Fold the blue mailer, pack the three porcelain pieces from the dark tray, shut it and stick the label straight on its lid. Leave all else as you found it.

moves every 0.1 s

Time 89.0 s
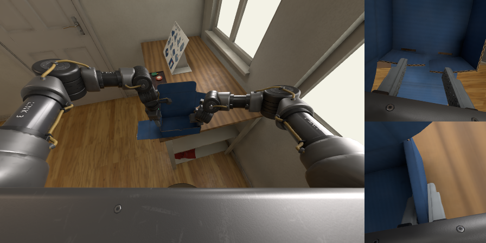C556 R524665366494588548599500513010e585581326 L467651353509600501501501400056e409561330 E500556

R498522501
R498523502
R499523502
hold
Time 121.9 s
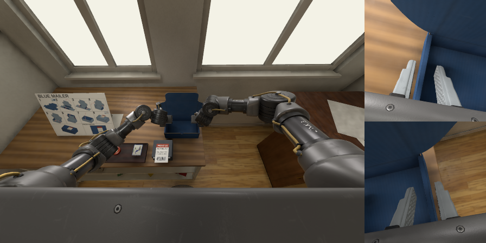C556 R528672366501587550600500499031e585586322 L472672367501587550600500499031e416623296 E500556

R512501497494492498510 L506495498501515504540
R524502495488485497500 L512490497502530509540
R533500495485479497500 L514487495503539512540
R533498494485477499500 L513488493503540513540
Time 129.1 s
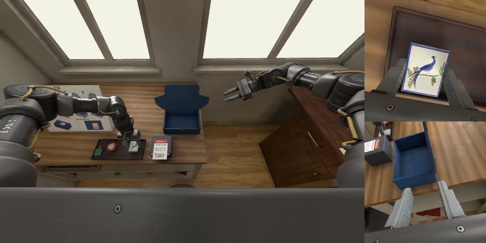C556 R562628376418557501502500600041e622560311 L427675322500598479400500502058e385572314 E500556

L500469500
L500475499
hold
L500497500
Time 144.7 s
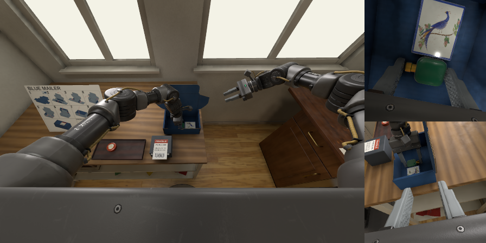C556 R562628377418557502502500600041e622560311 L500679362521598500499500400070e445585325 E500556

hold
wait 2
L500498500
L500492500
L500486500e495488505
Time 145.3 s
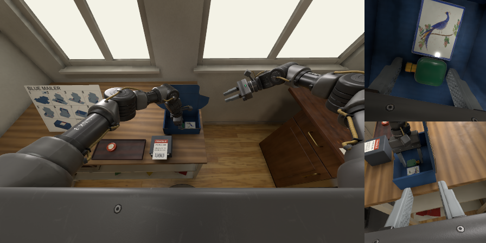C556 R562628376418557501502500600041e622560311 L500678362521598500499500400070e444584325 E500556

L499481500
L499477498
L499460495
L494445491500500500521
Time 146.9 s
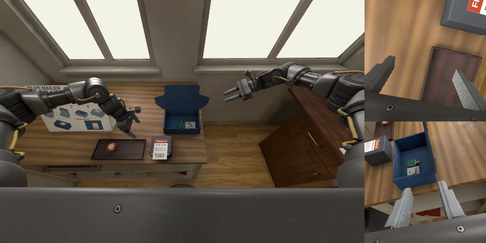C556 R562628376418557501502500600041e622560311 L431654338521598500499500400091e370568304 E500556

L431503477e458489454
L431502478e463489454
L429503478e467490453
L429502478
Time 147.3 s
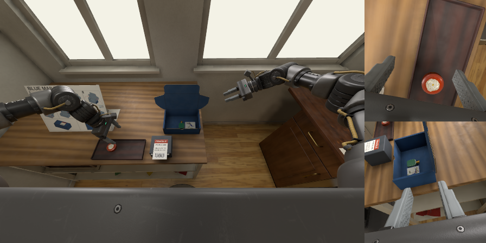C556 R562628376418557501502500600041e622560311 L404655330521598500499500400091e355564286 E500556

L430503478
R500500500 L434503479
L456501486
L482500494
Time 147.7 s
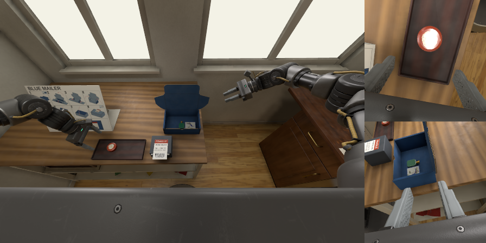C556 R562628377418557501502500600041e622561312 L382656323521598500499500400091e347561271 E500556

hold
hold
L501500500
hold
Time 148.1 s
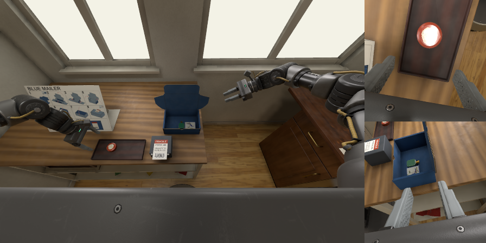C556 R562628376418557501502500600041e622561311 L379656322521598500499500400091e347561270 E500556

hold
hold
L516514500500500500495
L530528499
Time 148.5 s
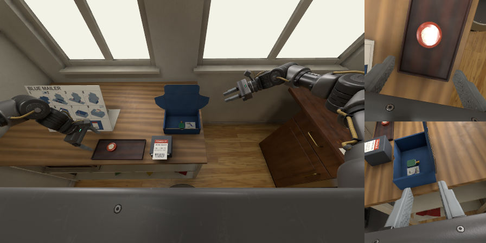C556 R562628377418557501502500600041e622561312 L381658322521598500499500400090e347562271 E500556

L537538499500500500495
L531537499500500500495
L520533499500500500495
L509529499500500500495e508513511
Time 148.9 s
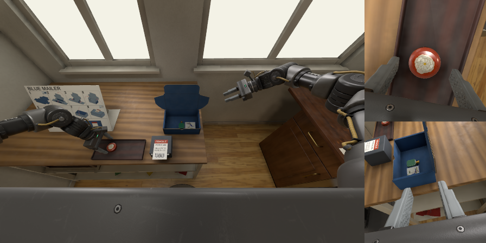C556 R562628376418557501502500600041e622561311 L393672321521598499499499400080e352570278 E500556

L502522500501500500495
L500516500501500500495
L500509500
hold
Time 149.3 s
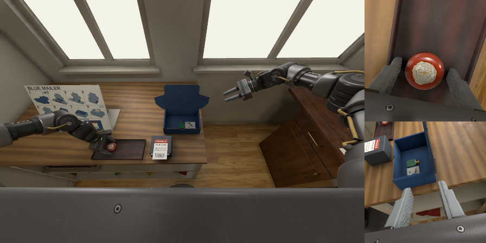C556 R562628377418557501502500600041e622560311 L393679321521598500499500400071e353573280 E500556

hold
L500499500500500500495
hold
L500500500500500500495
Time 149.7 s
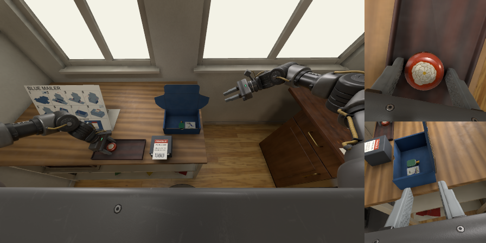C556 R562628377418557501502500600041e622560311 L393679321521598500499500400066e353573280 E500556

hold
L500500500500500500495
hold
L500499500500500500495
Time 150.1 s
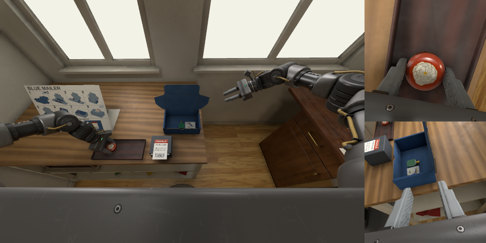C556 R562628376418557501502500600041e622560311 L393679321521598500499500400056e353573280 E500556

hold
hold
hold
L500498500500500500495
L500489500
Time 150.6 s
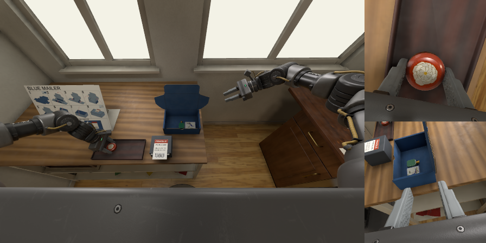C556 R562628376418557501502500600041e622560311 L393678321521598500499500400055e353573280 E500556

L500479500
L500472500
L500472499
L500481500
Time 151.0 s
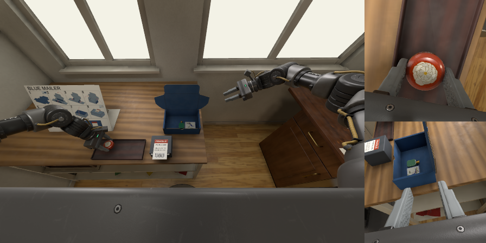C556 R562628377418557501502500600041e622560311 L393668321521598500499500400055e351568278 E500556

hold
hold
hold
hold
hold
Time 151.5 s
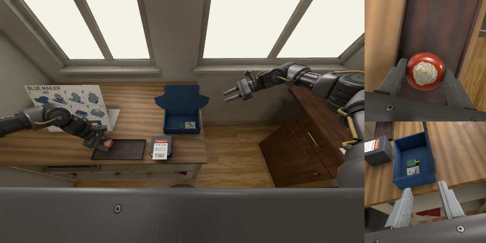C556 R562628376418557501502500600041e622560311 L393667321521598500499500400055e351567277 E500556

L500499499
hold
hold
hold
L503473501
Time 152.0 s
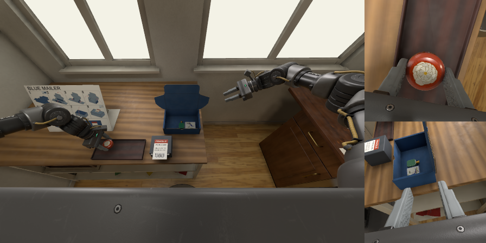C556 R562628376418557501502500600041e622560311 L393667321521598500499500400055e351567277 E500556

L510450504
L530448512
L551469519e518494536
L566487526e530501552
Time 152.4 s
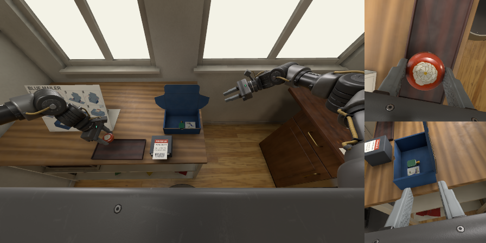C556 R562627377418557502502500600041e622560312 L403652325521598500499500400055e352563282 E500556

L569497530
L570501529
L569502527
L568501526
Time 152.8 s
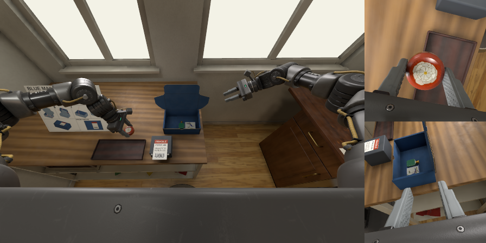C556 R562628376418557501502500600041e622560311 L430651336521598499499500400055e368566302 E500556

L568502526
L569501527e559505542
L569502527e562503538
L568501528
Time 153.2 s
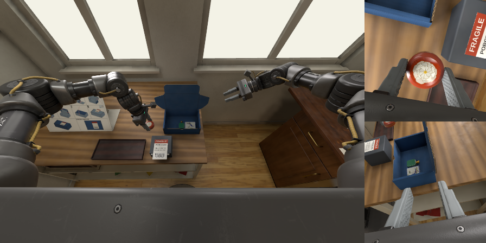C556 R562628376418557501502500600041e622560311 L456652346521598499499500400055e390568319 E500556

L568502527
L568501527
L564501525
L543500517
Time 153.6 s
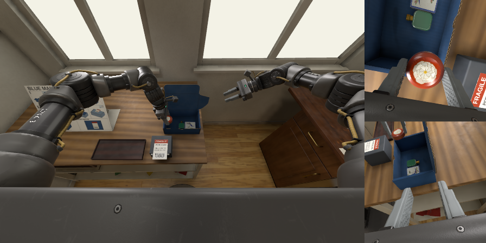C556 R562628376418557501502500600041e622560311 L482653356521598499498500400055e417570328 E500556

L518500507
hold
hold
hold
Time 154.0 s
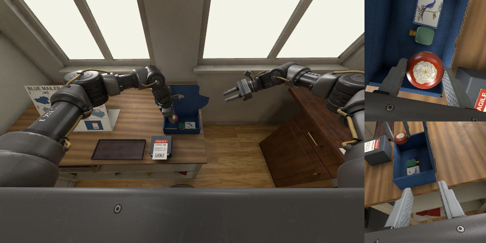C556 R562628377418557501502500600041e622560311 L487653358521598500499500400055e422570329 E500556

hold
hold
hold
L499514506
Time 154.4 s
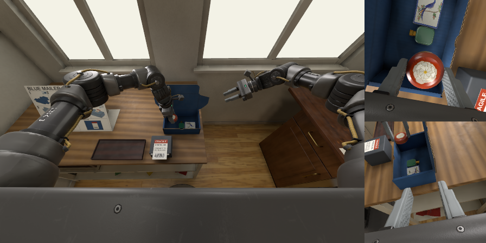C556 R562628376418557501502500600041e622560311 L487653358521598500499500400055e421570329 E500556

L499529510
L499539509
L500538505
L501536501
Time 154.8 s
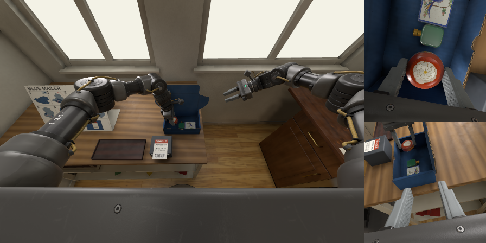C556 R562628376418557501502500600041e622560311 L487664361521598499499500400055e426577328 E500556

L500533499
L499526499
L499520500
L500514500
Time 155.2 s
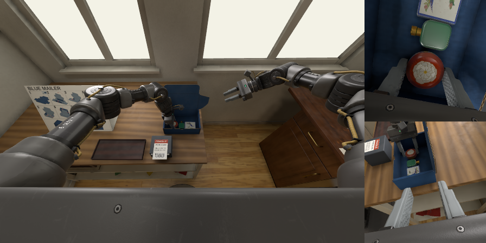C556 R562628377418557502502500600041e622560311 L487676361521598500499500400055e430583326 E500556

L500510500
L500505500
L500505500500500500512
hold
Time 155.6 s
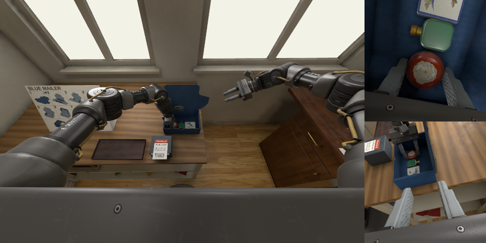C556 R562628377418557502502500600041e622561312 L487678362521598500498500400055e431585326 E500556

hold
hold
hold
hold
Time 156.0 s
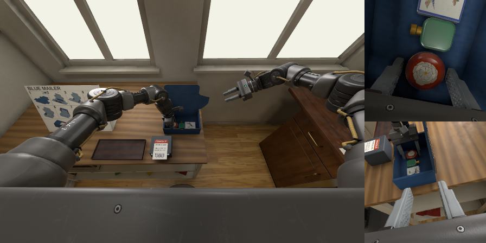C556 R562628377418557501502500600041e622560311 L487679361521598500499500400067e431585325 E500556

L500499500e501496502
L500492500
L500485500
L500480500
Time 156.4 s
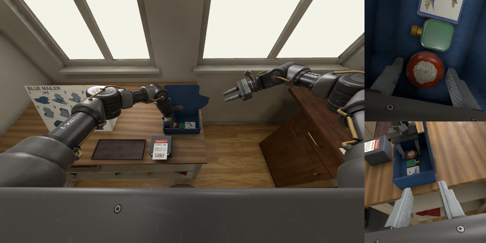C556 R562628376418557501502500600041e622560311 L487677361521598500498500400067e430583326 E500556

L500477499
L499462496
L496446493500500499500
L484440494500500495500
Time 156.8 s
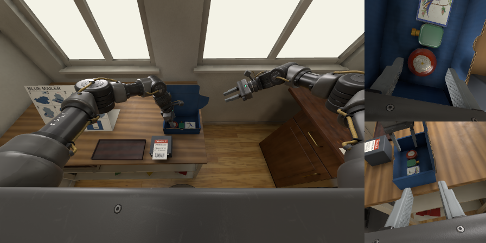C556 R562628376418557501502500600041e622560311 L487666360521598500499500400067e424575328 E500556

L468446496499500489500
L452459501499500484500e426485483
R497499501 L442469504499500481500e421490473
R491499504 L438475506499500479500
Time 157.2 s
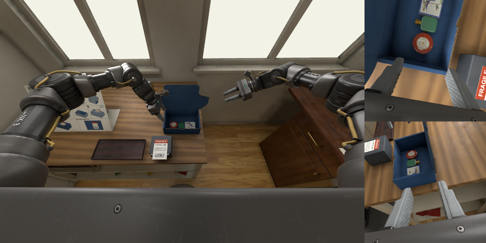C556 R562628377418557501502500600041e622560312 L471646360538592500499500400067e398568323 E500556

R486500507 L440475509500500478495
R482500509 L450473521500500475500
R481500510500500499500 L463471536500500473495
R481499511 L481471551499500472495
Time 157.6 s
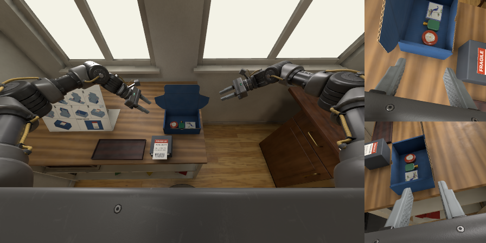C556 R557628379418557501502500600041e618561315 L453637366562578499499500400060e381568313 E500556

R483500511501499500500 L495474556499500475495e539489526
R489501507 L503482541500500483495
L502490519501500493495
L501498502500500498495
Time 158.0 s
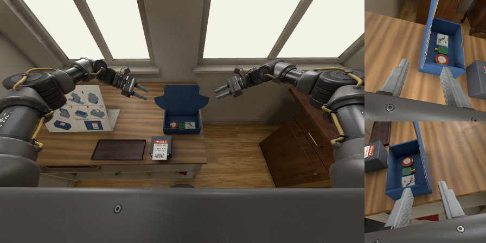C556 R551628382418557501501500600041e613562316 L449628383582557498498500400050e391565319 E500556

L500498498500500500495
L499500499500500500495
L500501500500500500495
hold
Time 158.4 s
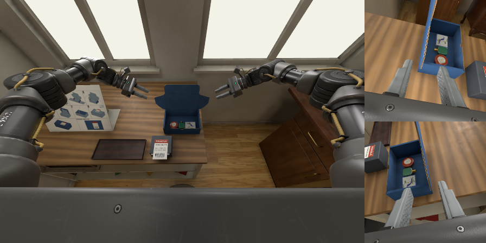C556 R551628382418557501501499600041e614562318 L450628383582557499498500400040e392565321 E500556

R501500501 L501500500
R501500500 L501499500
R501499500
hold
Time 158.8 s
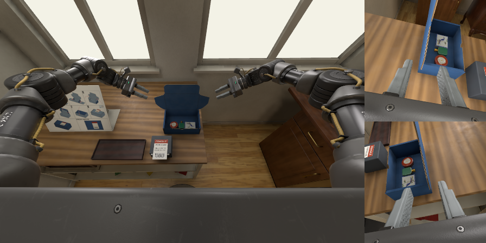C556 R551628383418557501501499600041e613562317 L450628383582557498498500400040e392565321 E500556

hold
hold
R500500500
R495503500 L505504499
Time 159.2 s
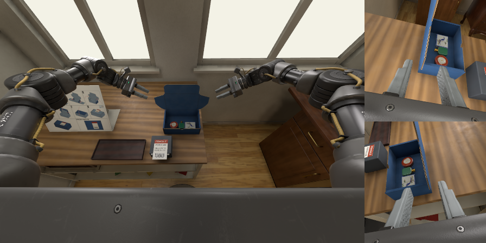C556 R551628383418557501501499600041e613562317 L450628383582557498498500400040e392565320 E500556

R484511501499500500500 L515511500499500500500
R475517501498500500500 L524517501
R473520501 L527519501
R475519501 L526519500
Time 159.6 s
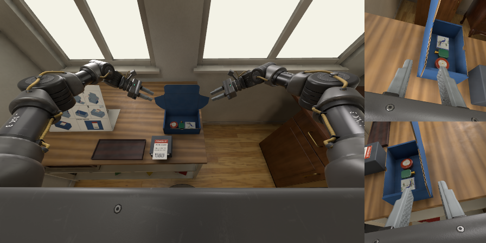C556 R544633383418557500501501600041e608566319 L457633383582557498498499400040e397569322 E500556

R475517500 L526517499
R479513499 L521514499
R488507499 L512507500
hold
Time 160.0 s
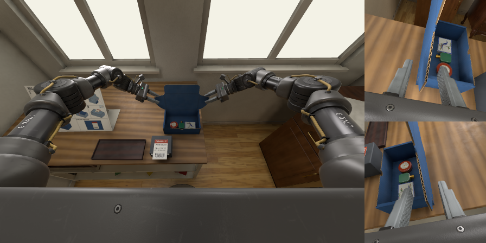C556 R536638383418557500501501600041e603570321 L465639383582557498498499400040e402574323 E500556

R500500500
R501500500500500500460 L500500499500500500460
hold
R500500500
